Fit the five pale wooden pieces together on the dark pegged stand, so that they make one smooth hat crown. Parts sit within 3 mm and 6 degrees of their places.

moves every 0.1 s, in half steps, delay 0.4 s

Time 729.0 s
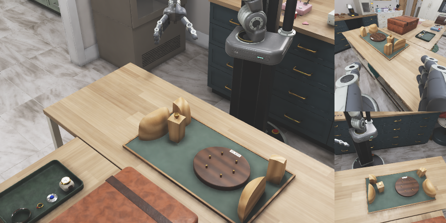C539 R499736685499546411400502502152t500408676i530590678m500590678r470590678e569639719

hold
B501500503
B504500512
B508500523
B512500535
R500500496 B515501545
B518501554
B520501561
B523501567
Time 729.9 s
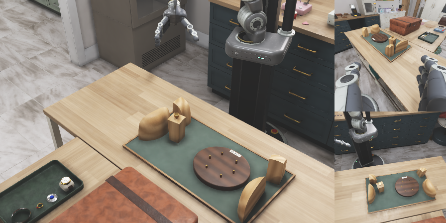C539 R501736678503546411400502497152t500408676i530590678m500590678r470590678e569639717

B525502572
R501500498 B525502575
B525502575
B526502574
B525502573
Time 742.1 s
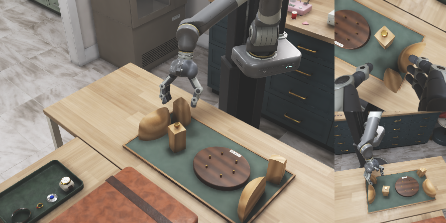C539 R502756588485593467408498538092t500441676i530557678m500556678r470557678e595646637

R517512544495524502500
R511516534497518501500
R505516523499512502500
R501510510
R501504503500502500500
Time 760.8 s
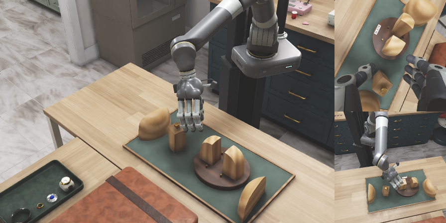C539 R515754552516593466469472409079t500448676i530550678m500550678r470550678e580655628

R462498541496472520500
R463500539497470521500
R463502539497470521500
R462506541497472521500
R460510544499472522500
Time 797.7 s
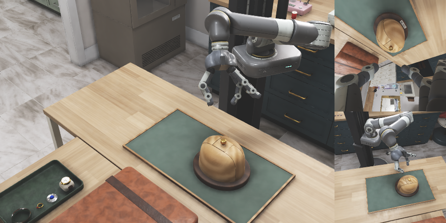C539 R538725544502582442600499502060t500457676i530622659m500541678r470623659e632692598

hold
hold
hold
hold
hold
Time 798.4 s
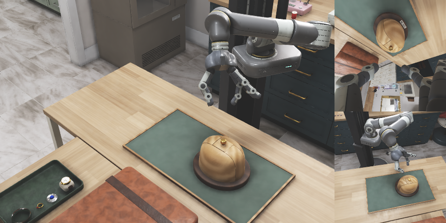C539 R539725544502582442600499502060t500457676i530622659m500541678r470622659e632692598

done
